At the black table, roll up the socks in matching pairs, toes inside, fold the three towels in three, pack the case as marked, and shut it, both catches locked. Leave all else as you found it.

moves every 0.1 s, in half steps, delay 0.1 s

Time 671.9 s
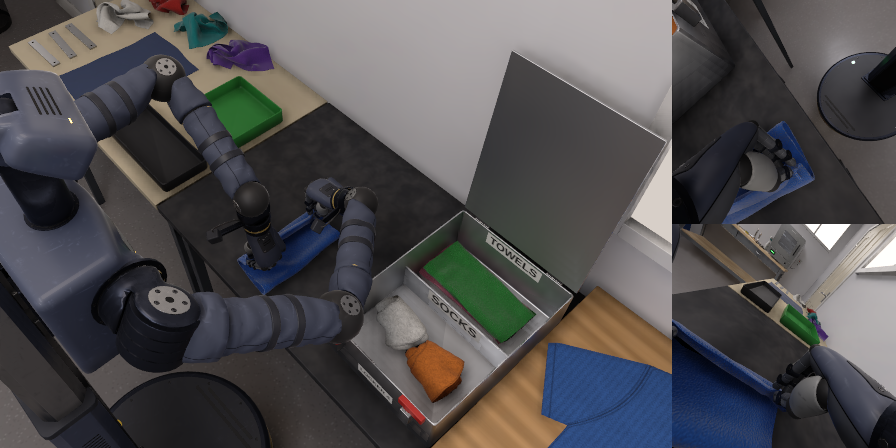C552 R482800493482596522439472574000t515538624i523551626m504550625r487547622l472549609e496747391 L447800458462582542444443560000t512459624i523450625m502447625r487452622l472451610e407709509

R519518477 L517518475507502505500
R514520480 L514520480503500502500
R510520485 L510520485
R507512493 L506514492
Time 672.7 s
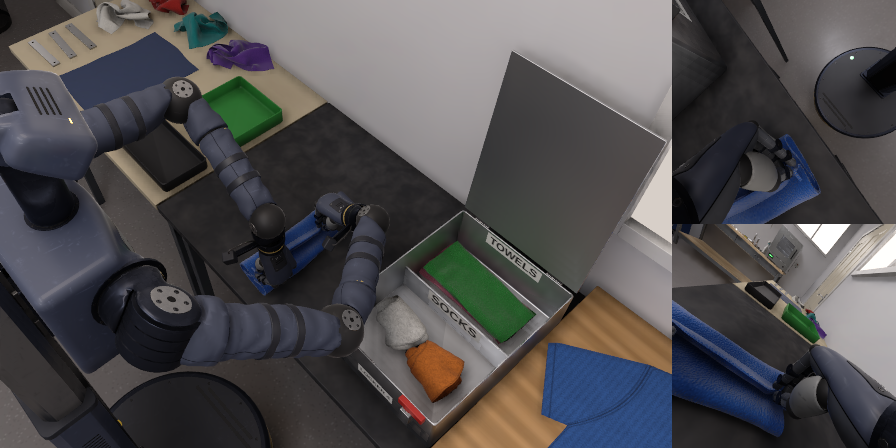C552 R487804488481595524439469573000t515538624i523551626m504551625r487547622l472549609e496750385 L451805452458578545447438558000t512459624i523450625m502447625r487452622l472451610e415716501

hold
R501500496495500497500t503528487i497483493m500494497r500501500l500501500 L504500501488500489500t506471487i496513494m502508496r500499500l500499500
R503500492490500493500t502514494i498499499m500503499r500507500l499506500 L506500502478500480500t504487494i497502497m502500498r500493500l499495500
R506498492488500489500t501496499i500509500m500511500r499520502l499518501 L504500501473500476500t504506499i499493499m501490500r499481502l499485500
R506498492486500488500t501489500i501514500m500511500r500514500l500519500 L505500496473500476500t504514501i500486501m501489500r500487500l500483500
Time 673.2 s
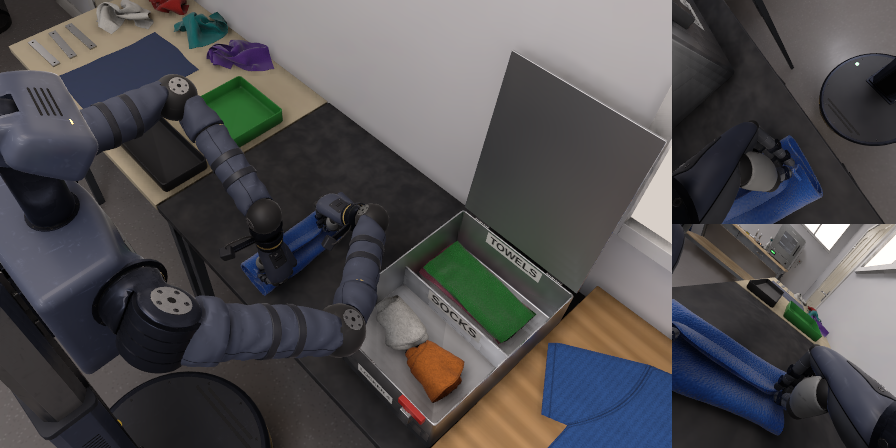C552 R487805486483596520439473574000t514538624i520553626m504551625r487549622l472551609e497749385 L453805452464585539443447562000t511459624i521448626m503445626r487450622l472449609e411717505

R508500489486500488500t501487501i501514499m500513501l501511499 L508498491474500475500t505516501i500485500m501490500r501493499
R512500486485500490500t500491501i500509499m500507501r501504499l501504499 L511500488474500475500t502510501i500490500m500495500r501495499l501494500e455518530
R513500485485500490500t500498500i500502499 L512500486473500476500t500503500i500497500m500499500e458518525
R514500483488500489500 L513500485474500477500t500499500i500501500
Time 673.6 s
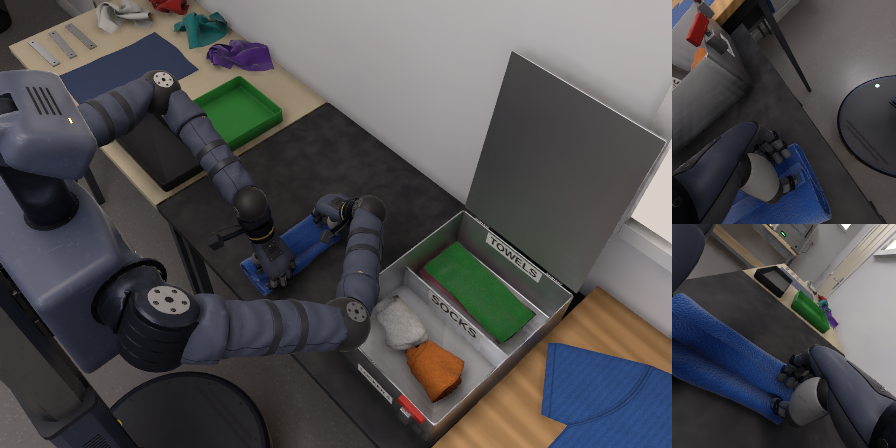C552 R489805484491599511437486576025t515527624i521567626m504566625r488564622l472568609e499745386 L455805450481596521435471570025t515474624i521433625m504433625r488436622l472432610e401721512

R516500480490500490500i500499500 L514498483476500478500
R519500479489500492500 L515498481479500481500t500499500
R519500479490500493500 L515498481481500482500
R518500478492500494500 L516498480483500486500
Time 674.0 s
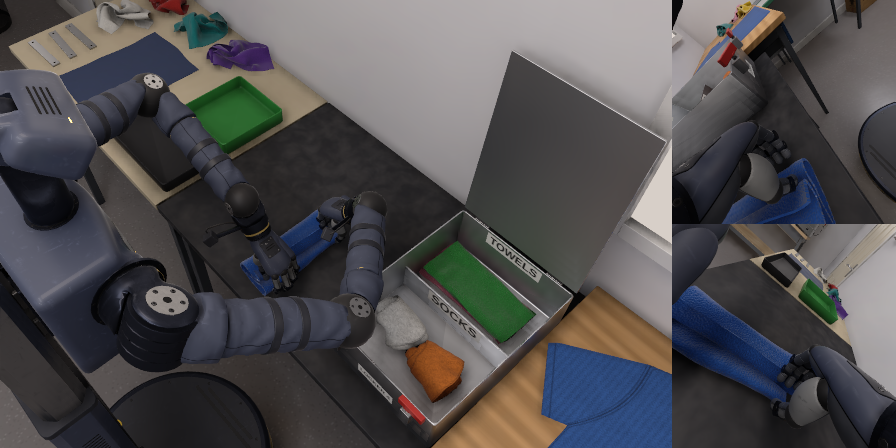C552 R493805480498600502436497577024t515527624i521567625m504567626r488567622l472569609e501742386 L459805446496600505432494573024t515473624i521434625m504434625r488433622l472431610e394726515

R518500478495500494500 L518498481488500489500
R519500479495500497500e509486487 L518500478491500492500
R519500477 L518500478
R520498478 L518498478
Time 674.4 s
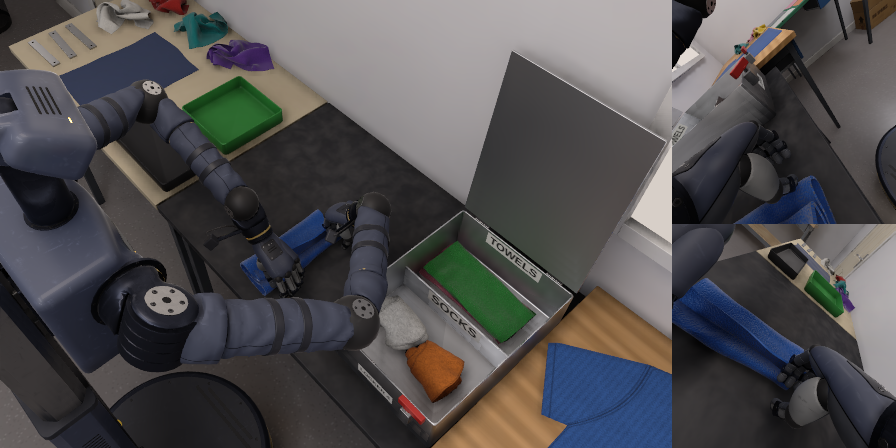C552 R497805475502600497436503577024t515527624i521566625m504567626r488567622l472569609e503739383 L463805441505600495433507573024t515473624i521434625m504434625r488433622l472431610e392730515

R515492481502500501500 L516492480503500502500
R513482485503500502500 L514484483505500506500
R509470487503500502500 L511472488507500507500
R505460493505500503500 L506462495509500508500
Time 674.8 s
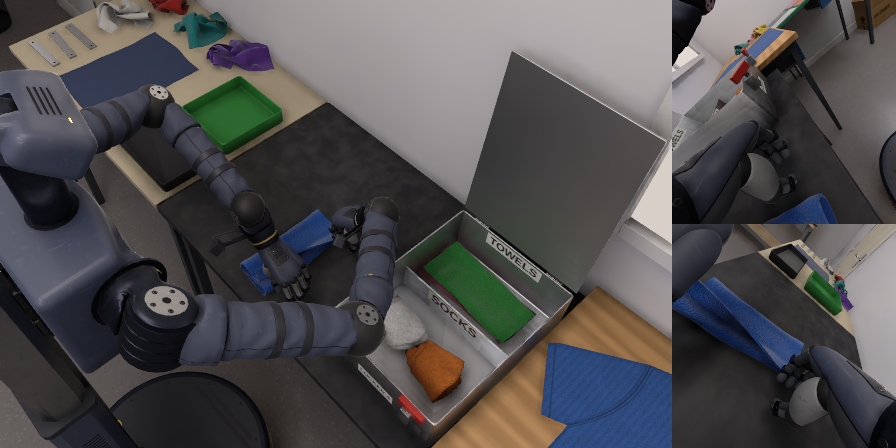C552 R501803471501600498436502577024t515527624i521566625m504567626r488567622l472569609e505738379 L466803437504600496432505574024t515473624i521434625m504434625r488433622l472431610e397730512

R498452503 L498450503
R489450512 L490450510
R490466510 L490468510
L495488504
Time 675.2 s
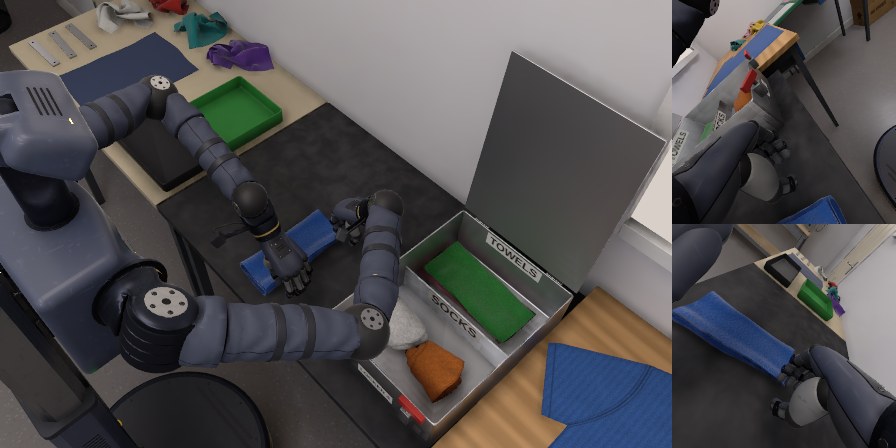C552 R501793471500600501436500577024t515527624i521566625m504567626r488567622l472569609e506735377 L466794437500600500432500574024t515473624i521434625m504434625r488433622l472431610e399723513

R500498500
hold
Rt500495500i500505500m500504499r500505500l500505500 L498498503t500503500i500497500m500497500r500497500l500497500
Rt500487500i500513500m500513499r500513500l501511500 L478490528e474484521
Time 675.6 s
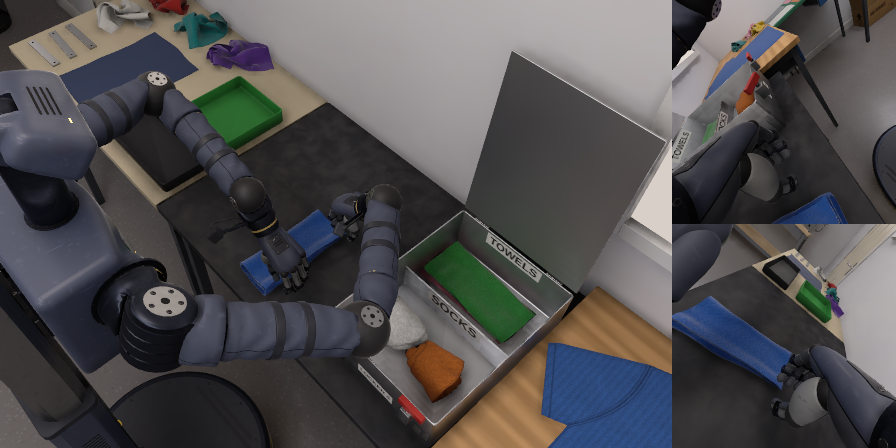C552 R500792472500600500436500577024t515527624i521566625m504567626r488567622l472569609e507735378 L466792438500600500432500574024t515473624i521434625m504434625r488433622l472431610e398722513

Rt500480500i500520500m500518500r500520500l499520500 L458482556500498500500e447472538
Rt500476500i500524500m500522501r500518501l500520498 L448478568e431470542
R496498499500502500500t500481500i500517500m500519500r500516500l501514497 L446480570e424476540
R480492494503512502500i500509500r500511499l501508497 L448480568e422472536
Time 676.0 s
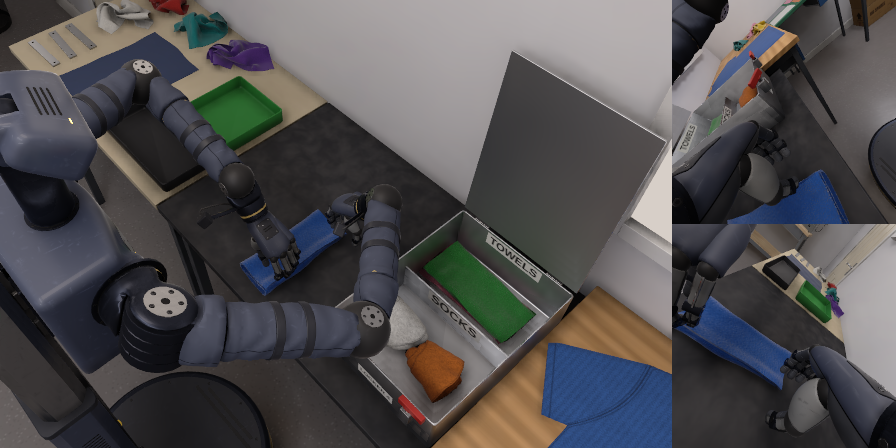C552 R500792472500600500436500577065t515507624i521588626m504586626r488587623l471590609e507735378 L458789447500600500432500573030t515476624i521431625m504431625r488430622l472429610e389718520

R461486485509524504500 L449480567500498500500
R450482480511530505500i500501500m500501500e509494438 L449478567
R449480479511532505500 L452478569
R448478481511532508500 L477478574500496503500
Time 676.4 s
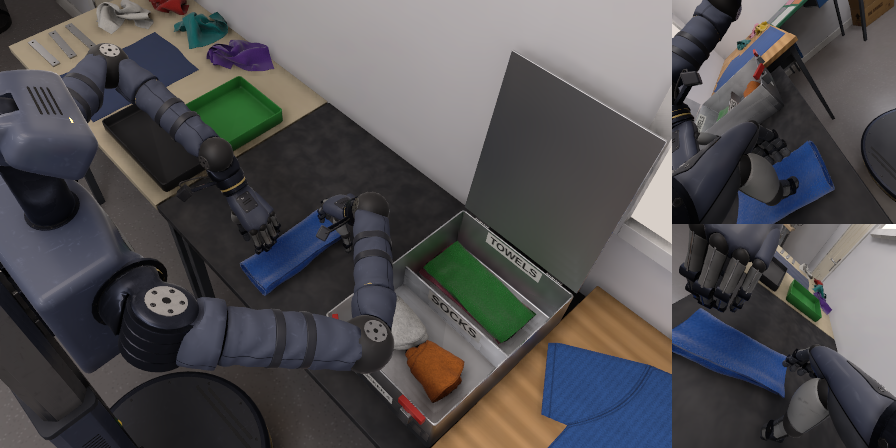C552 R493789469498600505448494586086t515496624i521597626m504597625r488597622l472597606e508734369 L447785462501600500431501572030t515476624i521431625m504431625r488430622l472429610e371713526

R448482481511530508500 L504478581500494503500
R452494481511530505500 L521476585500492500500
R454504478510530502500 L521476585500492500500
R453506477510530502500 L519476584502492501500
